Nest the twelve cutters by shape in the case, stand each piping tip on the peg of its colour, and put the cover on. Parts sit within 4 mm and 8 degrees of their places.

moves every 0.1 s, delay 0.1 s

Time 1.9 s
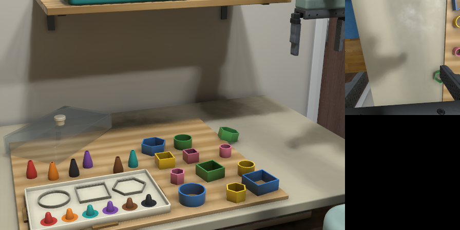C520 R590571534500600500406500467110e622488453

hold
B500504500
B500514500
B500528500
B500541500
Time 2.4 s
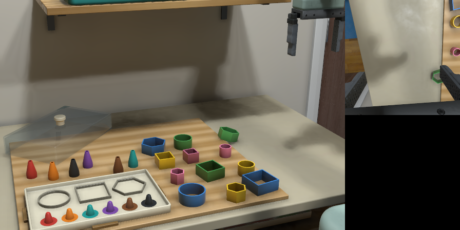C520 R587572533500600500406500467110e620488452

B500551501
B500557501
B500559500
B500558500
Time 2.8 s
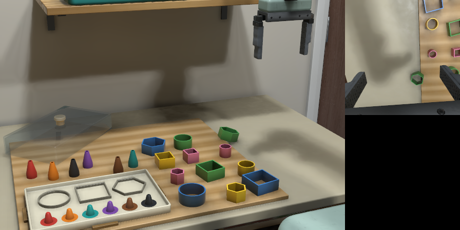C520 R564571525500600500406500467110e599488445

B500554501
B501546501
B501536500
B499523500
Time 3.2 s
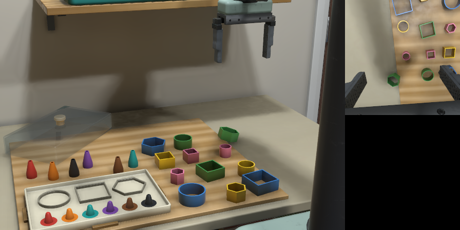C520 R542572518500600500406500467110e576488437

B499509500
hold
hold
hold
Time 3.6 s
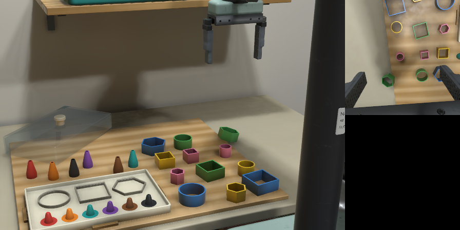C520 R539572516500600500406500467110e571488435

hold
hold
R497507501
R493516502
R489526503500499500500
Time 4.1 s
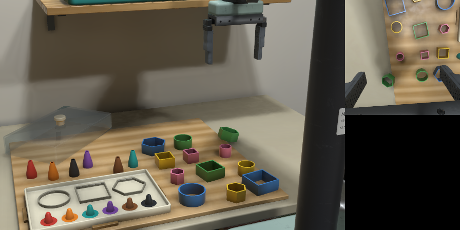C520 R539573516500600500406500467110e571488436

R486534503500498500477
R482541505
R480545506500499500460
R480547505500498500477
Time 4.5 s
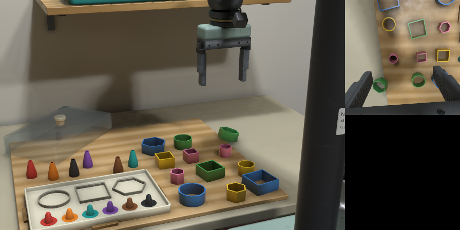C520 R532587518500600500406500465087e567490444

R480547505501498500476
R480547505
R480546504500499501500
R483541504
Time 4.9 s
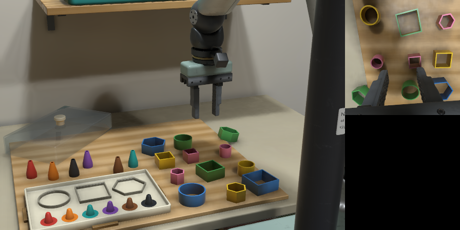C520 R523608520501600500407500463041e559495458

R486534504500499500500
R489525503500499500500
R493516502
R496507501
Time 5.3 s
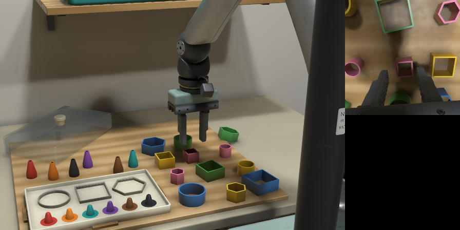C520 R517624522500600499408500461041e552502468

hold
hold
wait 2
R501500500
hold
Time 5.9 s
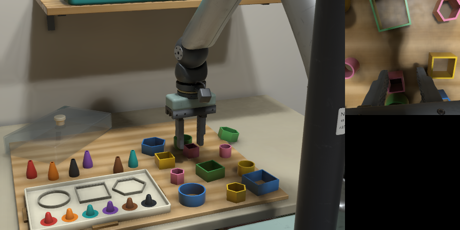C520 R516626522500600500408500461041e551503469

hold
hold
R501499508500498500500
R501498516500496500500
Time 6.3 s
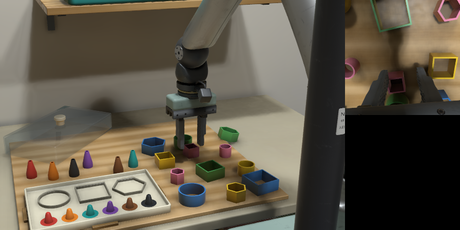C520 R516626523500600500408500461041e551503469

R501500518500496500500
R501501515500497500500
R501501509500498500500
hold
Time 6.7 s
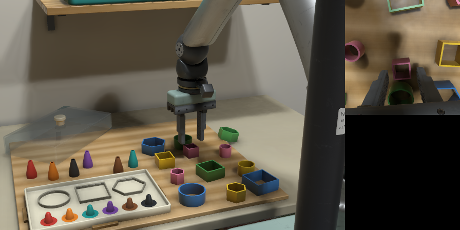C520 R517626530500600499410500456041e551506473

hold
R500506500
R500513501
R500515500
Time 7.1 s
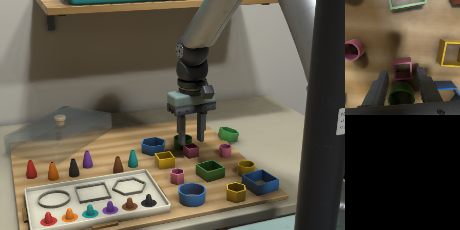C520 R517628530500600500410500456041e551506474

R500513500
R500510500
R500506500
hold
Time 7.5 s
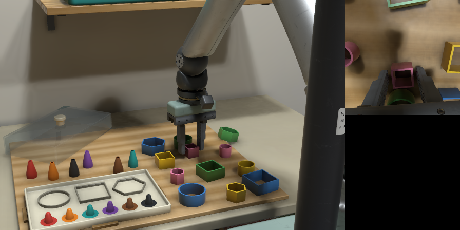C520 R517633530500600499410500456041e550509477

R500500500
R500500500500499500483
R500500500
hold
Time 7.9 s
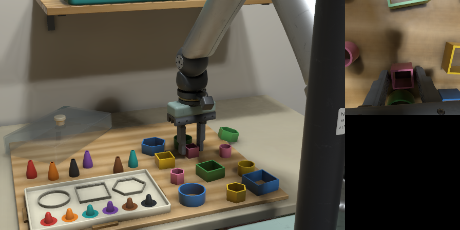C520 R517633530500600500411500455029e550509477

hold
R500499500
R499492499
R496485497501501500500
R489479490
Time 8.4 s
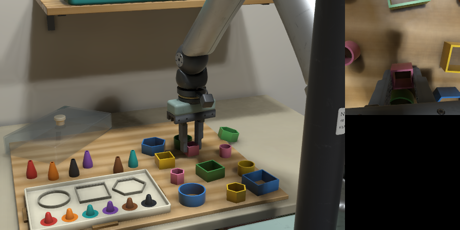C520 R516631530500600500411500455029e550508476

R482477482500502500500
R473480474499502500500
R467486468499502500500
R464493466500502500500
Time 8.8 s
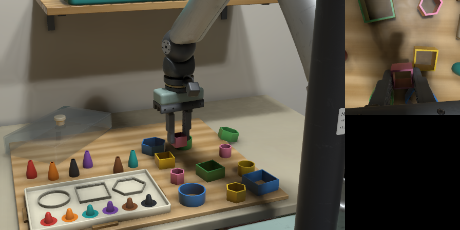C520 R506622521500600500409500458029e549503468

R464497465500503500500
R464500465
R463502466500502500500
R463504466500502500500
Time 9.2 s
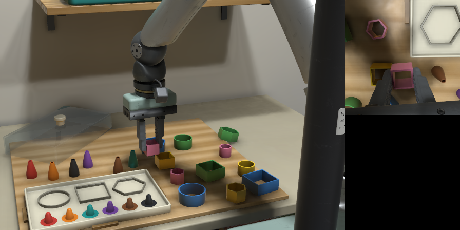C520 R490621505500600500408500461029e542502461

R464506465499502501500
R464507465500502501500
R464507467500503500500
R468507470
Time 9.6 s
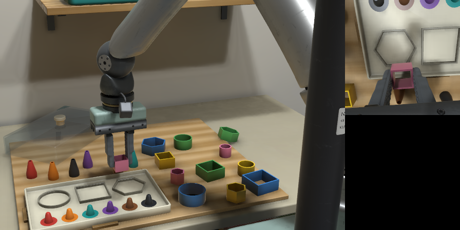C520 R474623490500600500407500464029e533504456

R474506475500501501500
R481504482500501501500
R487503488500501500500
R494501494
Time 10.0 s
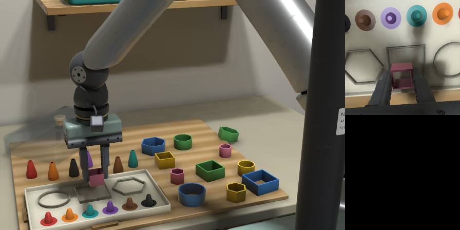C520 R463626480500600500406500466029e526507452

R499500498
hold
hold
R500504500499500500500
